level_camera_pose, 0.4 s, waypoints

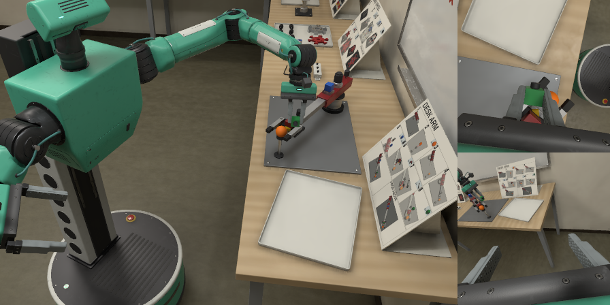R -322 589 517, 85 44 28, 25 12 -96, 110. L 227 754 1105, -3 95 -30, -99 0 11, 27. Base. Camera 938, 0 63 78, 100 -1 0
R420647379585544528525512404110 L557689526497595470401500511027 B500500500

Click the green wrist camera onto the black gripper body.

L557687536488596473408500540000
